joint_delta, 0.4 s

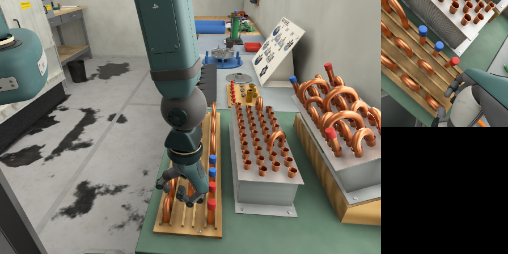R joints 42 55 117 9 -9, 327 -229 49, -50 33 -80, 67 -44 -60, 14, tips 17 27 106, 17 67 108, 6 44 74. Torso joints 847. Base. Camera 194 -584 468, 39 75 -53, 89 -46 -1

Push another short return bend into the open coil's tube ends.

R500507497496499501t500500500i500500501m500500500 B500500500
